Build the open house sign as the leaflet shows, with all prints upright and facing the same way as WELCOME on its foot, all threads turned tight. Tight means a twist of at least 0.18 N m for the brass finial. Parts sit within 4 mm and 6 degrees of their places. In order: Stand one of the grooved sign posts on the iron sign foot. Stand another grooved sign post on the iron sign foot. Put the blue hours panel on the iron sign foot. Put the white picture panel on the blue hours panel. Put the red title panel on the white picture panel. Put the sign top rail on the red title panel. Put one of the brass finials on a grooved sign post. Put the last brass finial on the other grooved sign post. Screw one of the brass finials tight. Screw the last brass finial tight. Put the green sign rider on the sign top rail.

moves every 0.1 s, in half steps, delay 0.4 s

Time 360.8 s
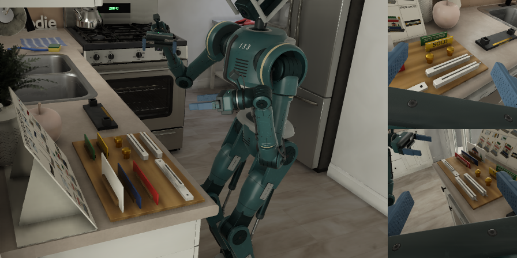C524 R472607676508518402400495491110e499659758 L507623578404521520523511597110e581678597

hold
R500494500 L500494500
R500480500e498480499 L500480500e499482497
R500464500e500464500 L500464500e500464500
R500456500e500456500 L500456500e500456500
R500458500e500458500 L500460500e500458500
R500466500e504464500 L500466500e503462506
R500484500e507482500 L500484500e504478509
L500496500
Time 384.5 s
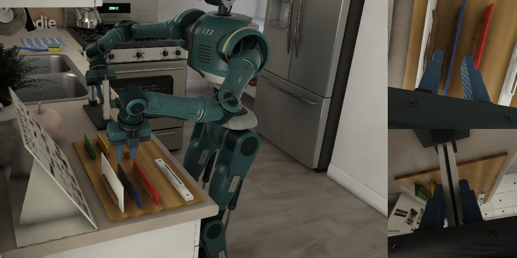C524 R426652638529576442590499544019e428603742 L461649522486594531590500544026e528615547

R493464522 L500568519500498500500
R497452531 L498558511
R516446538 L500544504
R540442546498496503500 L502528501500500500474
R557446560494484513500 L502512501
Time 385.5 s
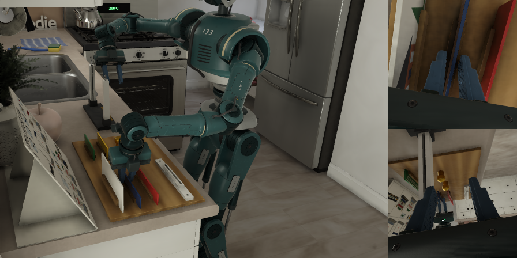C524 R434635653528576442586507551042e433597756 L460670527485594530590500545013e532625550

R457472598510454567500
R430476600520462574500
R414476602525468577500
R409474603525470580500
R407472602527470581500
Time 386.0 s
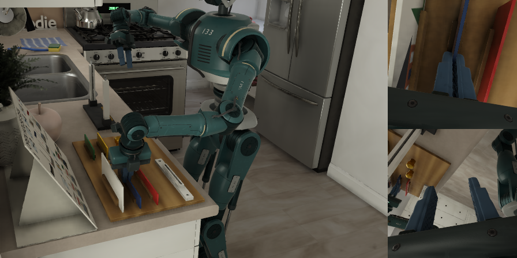C524 R440626675522581446544541580042e448593776 L460670527485594530589500545003e532625550

R410468602525472580500
R414468595523472576500
R422468586525474570500e587506534 Le502500501
R442476565518482554500e566510523
R462484542511488535500
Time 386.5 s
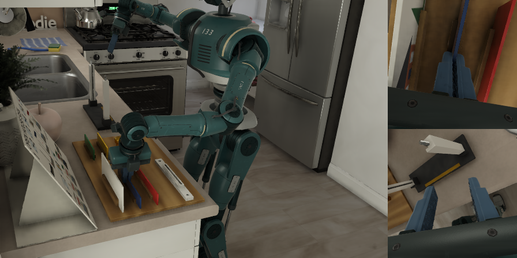C524 R416618704467587465482531593042e464590788 L460670527485594530589500545003e532625550

R480492521505494518500
R493498507
hold
hold
L498492499
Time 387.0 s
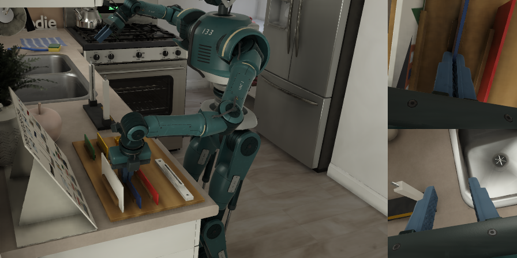C524 R400611722434568468456500590042e483591796 L460670527485594530589500545003e532625550

L499482502
L496466510
L492450521
L486434541502500501500
L479424560
L475422577502500501500e495478492
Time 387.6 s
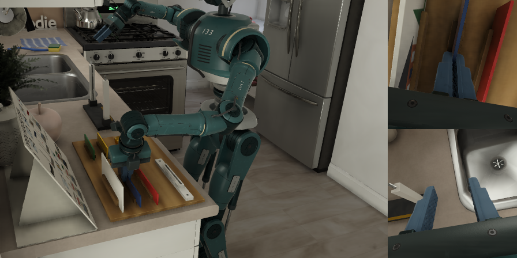C524 R400611722433567468456500590042e484591796 L460668527485594530589500545003e532624550

L475422593503500502500e496474491
L478430602e495470490
L481438606504500500500e487474494
L483442610506502502500e482476498
L482442614e473478502
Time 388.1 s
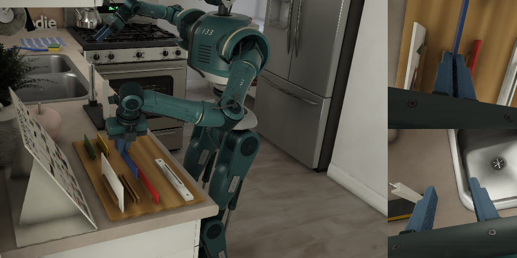C524 R400611722433567468456500590042e484591796 L456650540484594531589501545003e532620548

L484444613503500502500
L482444614505500503500e455480512
L484444613e452468512
L485444611504500500500
R500500500 L484446613504500500500
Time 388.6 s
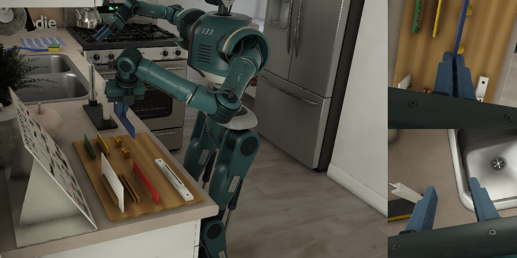C524 R400611722433567468456500590042e484591796 L451635566483593533590501544003e528613547

L478450614503500502500
L472460612503500502500
L465470612503500502500
L456482614505500503500
L450492613
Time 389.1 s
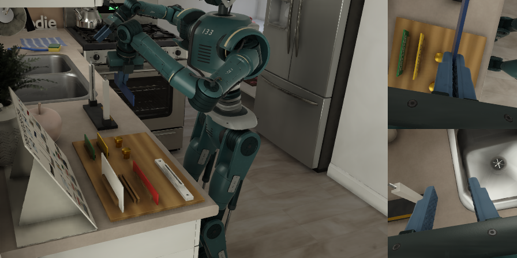C524 R400611722433567468456500590042e484591796 L446618600482591537589500545003e513607552

L446496612503500502500
L444496611503502502500
L443498613505500503500
L446498612
L449498603503500502500
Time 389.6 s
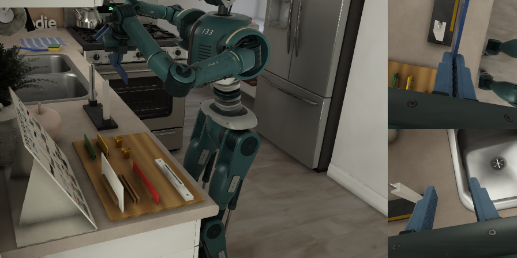C524 R400611722433567468456500590042e484591796 L437612628480590539590500544003e493602568

L456498588e472490582
L469500561502500504500e482496559
L479500537e490492534
L488500516
hold
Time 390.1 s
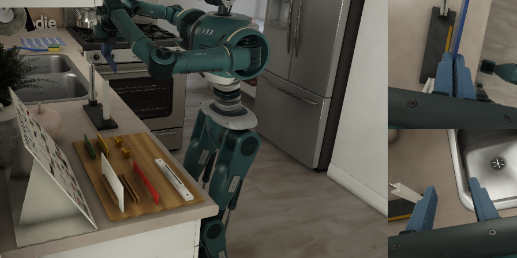C524 R400611722433567468456500590042e484591796 L420611661480588542590500544003e479596591

hold
hold
hold
L480508483503498499500
L463516469
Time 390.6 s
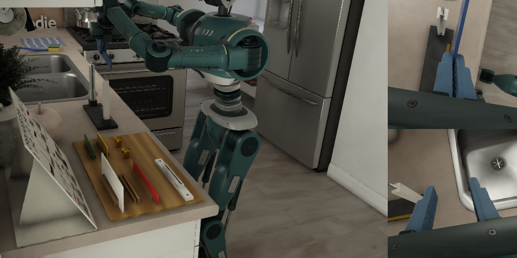C524 R400611722433567468456500590042e484592796 L415611671478588543590501544003e476594601

L471526475
L491532492
L500536500
L500532500
L499528497498500499500
L501524498495500497500
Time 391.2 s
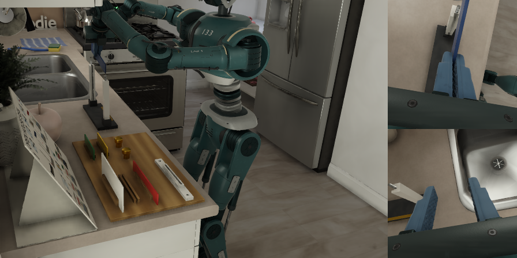C524 R400611722433567468456500590042e484592796 L410614666478587544589500545003e476595600

L502526501490500496500
L502528501487500494500
L500532500485500493500
L498532503487500494500
L498536503490500496500
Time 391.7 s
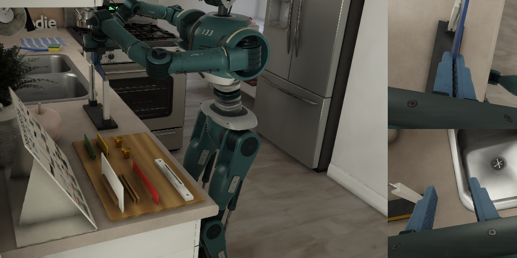C524 R400611722433567468456500590042e484592796 L410622666479588542589500545003e477599599

L499540502
L499554502498500499500
L499566502
L502576501
L500578500
